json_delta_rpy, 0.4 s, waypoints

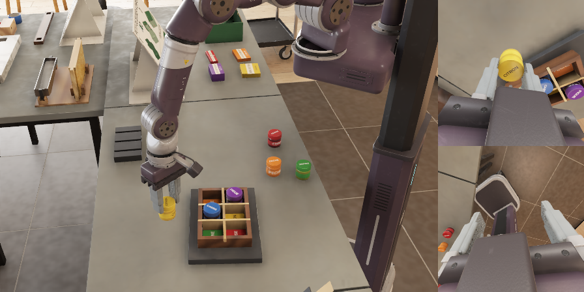R 252 -327 1082, -1 0 -100, -38 -92 1, 94. L 266 571 904, 0 1 -100, -25 -97 -1, 40. Base. Camera -292 1295 1707, 40 -71 -58, -87 -49 -1

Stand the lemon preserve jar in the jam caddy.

{"right": {"position": {"x": -0.2, "y": -0.2, "z": 0.1}, "rotation": {"roll": 0.1, "pitch": 0.0, "yaw": 0.0}}, "left": {"position": {"x": -63.9, "y": -48.3, "z": 32.0}, "rotation": {"roll": -0.4, "pitch": 0.2, "yaw": 0.0}, "grip": 0.00}, "base": {"forward": -0.1, "left": -0.1, "turn_left": 0.0}}
